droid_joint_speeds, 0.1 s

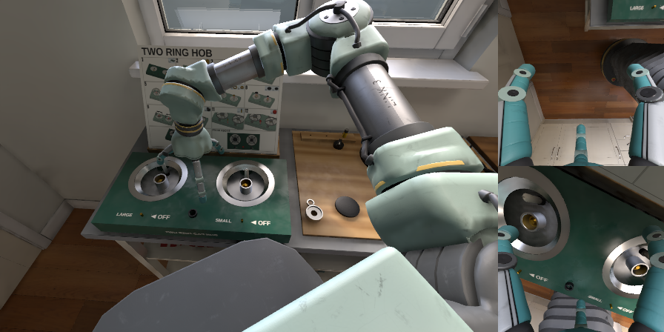R joints 105 22 -113 101 -103 77 -1, 500 -63 108, 6 8 -99, -58 -81 -10, 142, tips 0 -98 137, 84 48 138, -84 49 137. L joints 125 64 -104 106 -117 129 -93, 419 371 285, 0 0 -100, 0 -100 0, 142, tips 0 82 147, 71 -41 147, -71 -41 147. Torso joints 307. Base. Head -25 49. Camera 97 -31 560, 59 -29 -75, -43 -90 0

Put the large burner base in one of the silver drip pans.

[0.26, 0.68, -0.28, 0.67, -0.07, -0.06, -0.27, 0.00, 0.000, 0.025, 0.015, -0.040, -0.028, 0.030, 0.039, -0.028, 0.029, 0.01, 0.00, -0.01, -0.02, 0.00, 0.01, -0.03, 0.00, 0.000, 0.000, 0.000, 0.000, 0.000, 0.000, 0.000, 0.000, 0.000, -0.006, 0.000, 0.000, 0.00, 0.00, 0.00]
